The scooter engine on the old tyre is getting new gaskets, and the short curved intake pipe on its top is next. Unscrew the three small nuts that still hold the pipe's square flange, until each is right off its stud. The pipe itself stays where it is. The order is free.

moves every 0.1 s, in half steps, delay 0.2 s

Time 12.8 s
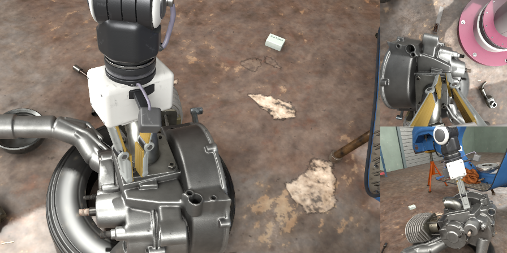C553 R489632331503598479424489436013

R498500500500460508500
R498500499501514498500
R497500497501558487500
R497500497502590481500
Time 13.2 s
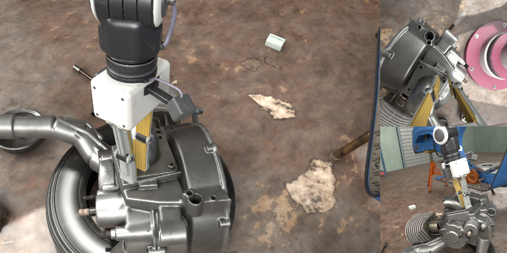C553 R489632331503598480448484416018

R495500497503604479500
R495500497503608479500
R493500497503608479500
R495500497503608477500
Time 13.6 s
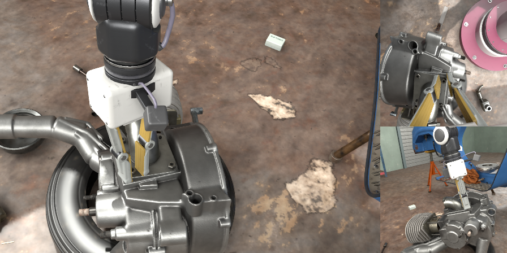C553 R489632331503598480412493454018

R494500499503608477500
R494500501503610477500
R494500501503610477500
R494500501503612477500
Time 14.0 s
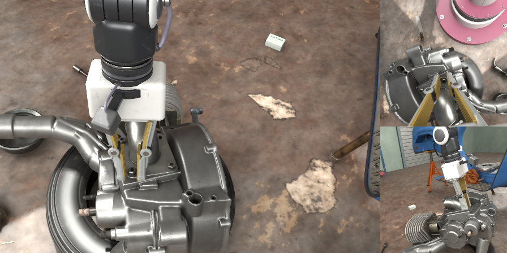C553 R488632330503598479401506512018

R494500501503612477500
R495500503505612476500
R497502503505612476500
R497502505505612476500
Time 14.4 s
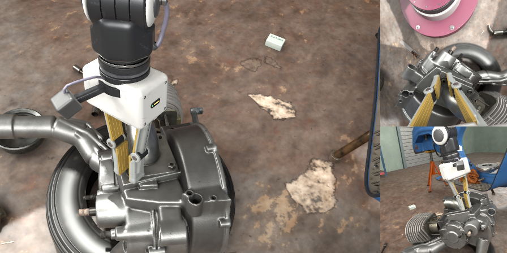C553 R487632331503598479429517568018

R497502505503614477500
R497500507503614477500
R499500506503612477489
R501500504502586481500
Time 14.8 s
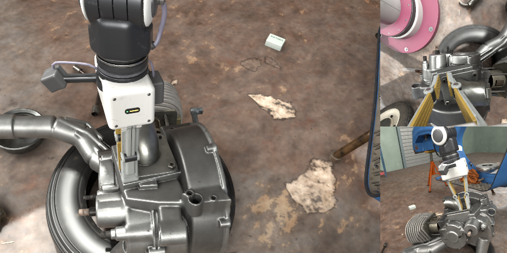C553 R486633332503598479485521597018

R501502504502546489500
R500500500500490502500
R499500496499442513500
R501500494496408519500
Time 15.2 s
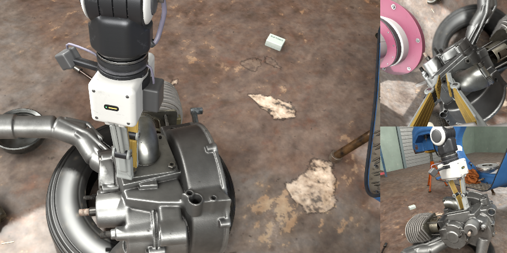C553 R487633332503598479520520596013

R501498494497394523500
R501498494497388523500
R503498493497388523500
R503498495497388523500
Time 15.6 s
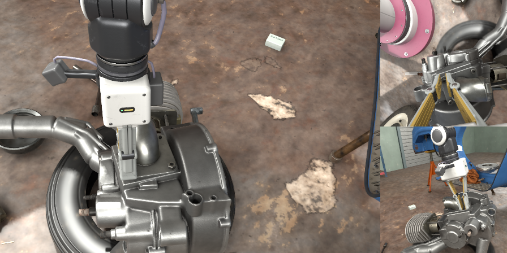C553 R487633331503598480466520592013

R503500495495388524500
R505500497495390524500
R505500497497390523500
R506500499497392523500
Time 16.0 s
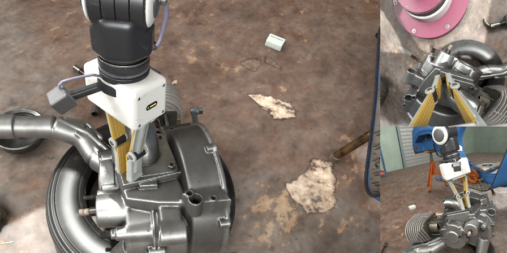C553 R487632331503598479417514553013

R506500499497392523500
R504500501497392521500
R504500501497390523500
R505500503497390523500
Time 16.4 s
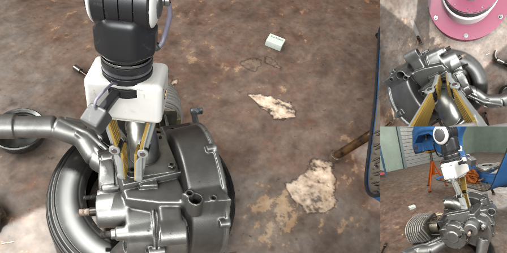C553 R488632330503598479400502496013

R505500503497392523500
R503500503497392523500
R503502503497392523500
R501502504496410519500
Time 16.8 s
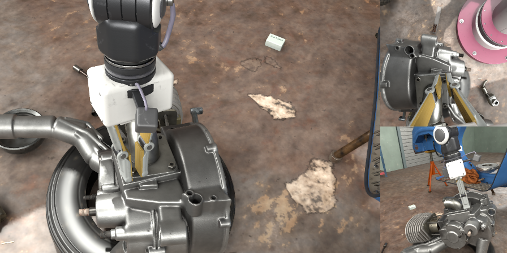C553 R489632331503598480421490440013

R500500502499442513500
hold
R498500500
hold
